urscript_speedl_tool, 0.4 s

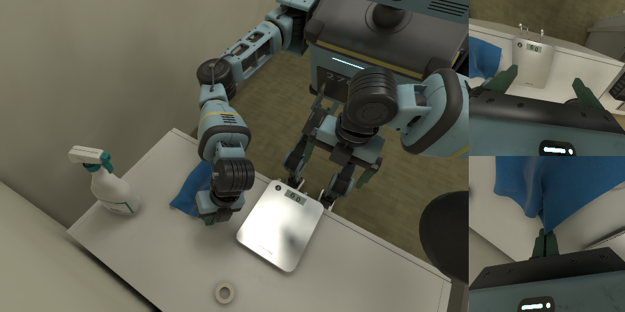R -70 696 281, -31 94 -10, 89 33 30, 2. L 212 506 320, 0 100 0, 84 0 -55, 110. Camera 1528, 0 82 58, 100 1 0

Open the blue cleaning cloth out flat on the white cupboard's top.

speedl(in_tool([-0.068, 0.014, 0.012, 0.47, 0.17, 0.33]), a=5) # right
rq_move(254) # right
speedl(in_tool([0.000, 0.000, 0.000, 0.00, 0.00, 0.00]), a=5) # left
rq_move(0) # left
